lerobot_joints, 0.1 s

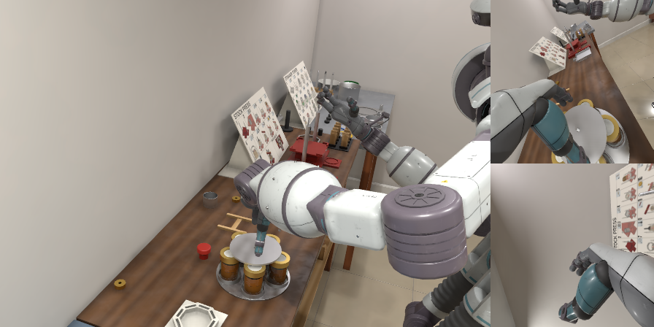R joints 0 5 21 128 129 -34 22, 497 -283 388, 24 66 71, 94 -35 1, 80, tips 21 7 153, 33 108 155, 9 108 155. L joints 93 71 -96 111 106 -45 -45, 578 277 141, 0 0 -100, -29 96 0, 119, tips 22 14 152, 34 -129 154, 9 -131 154. Torso joints 523. Base. Camera 307 1305 862, 27 -86 -43, -94 -33 7
{"right_j1.pos": 0.0, "right_j2.pos": 5.1, "right_j3.pos": 20.7, "right_j4.pos": 128.2, "right_j5.pos": 128.9, "right_j6.pos": -33.7, "right_j7.pos": 21.8, "right_grip.pos": 68, "right_thumb_x.pos": 21.4, "right_thumb_y.pos": 7.4, "right_thumb_z.pos": 153.5, "right_index_x.pos": 33.5, "right_index_y.pos": 108.2, "right_index_z.pos": 154.8, "right_middle_x.pos": 9.2, "right_middle_y.pos": 108.3, "right_middle_z.pos": 154.6, "left_j1.pos": 93.2, "left_j2.pos": 70.7, "left_j3.pos": -95.7, "left_j4.pos": 110.8, "left_j5.pos": 105.5, "left_j6.pos": -44.7, "left_j7.pos": -45.3, "left_grip.pos": 100, "left_thumb_x.pos": 21.7, "left_thumb_y.pos": 14.0, "left_thumb_z.pos": 151.5, "left_index_x.pos": 34.0, "left_index_y.pos": -129.4, "left_index_z.pos": 153.5, "left_middle_x.pos": 8.7, "left_middle_y.pos": -130.6, "left_middle_z.pos": 154.2, "t1.pos": 523.3, "forward.pos": 0.0, "left.pos": 0.0, "turn_left.pos": 0.0}

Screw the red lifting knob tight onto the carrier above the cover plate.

{"right_j1.pos": 0.1, "right_j2.pos": 5.2, "right_j3.pos": 20.7, "right_j4.pos": 128.1, "right_j5.pos": 128.8, "right_j6.pos": -33.7, "right_j7.pos": 21.8, "right_grip.pos": 67, "right_thumb_x.pos": 20.9, "right_thumb_y.pos": 7.2, "right_thumb_z.pos": 153.5, "right_index_x.pos": 33.9, "right_index_y.pos": 107.7, "right_index_z.pos": 154.5, "right_middle_x.pos": 9.1, "right_middle_y.pos": 108.8, "right_middle_z.pos": 154.5, "left_j1.pos": 93.9, "left_j2.pos": 69.1, "left_j3.pos": -96.4, "left_j4.pos": 109.1, "left_j5.pos": 102.3, "left_j6.pos": -42.3, "left_j7.pos": -38.2, "left_grip.pos": 97, "left_thumb_x.pos": 21.7, "left_thumb_y.pos": 6.5, "left_thumb_z.pos": 153.0, "left_index_x.pos": 34.0, "left_index_y.pos": -123.9, "left_index_z.pos": 154.6, "left_middle_x.pos": 8.7, "left_middle_y.pos": -127.6, "left_middle_z.pos": 154.2, "t1.pos": 523.2, "forward.pos": 0.1, "left.pos": 0.1, "turn_left.pos": 0.0}
